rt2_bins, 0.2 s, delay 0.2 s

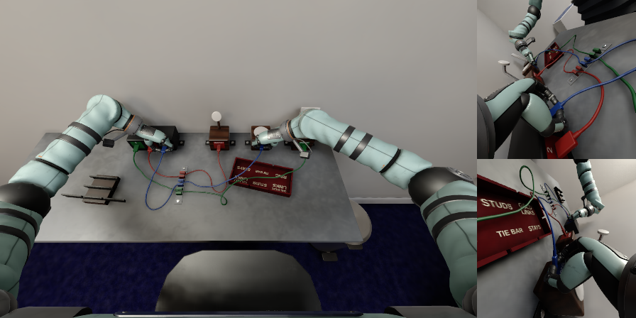R 519 -80 33, 28 16 -95, -2 99 16, 1, tips 18 30 89, 16 48 91, 5 38 52. L 501 257 30, -5 -10 -99, 4 99 -11, 5, tips 15 -26 90, 15 -50 91, 6 -38 53. Base. Head 0 50. Camera 130 1 555, 54 0 -84, 0 -100 0

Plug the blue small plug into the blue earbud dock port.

0 129 128 128 127 124 132 255 128 127 129 128 128 128 128 128 128 128 128 128 128 128 128 255 128 128 128 128 128 128 128 128 128 128 128 128 128 128
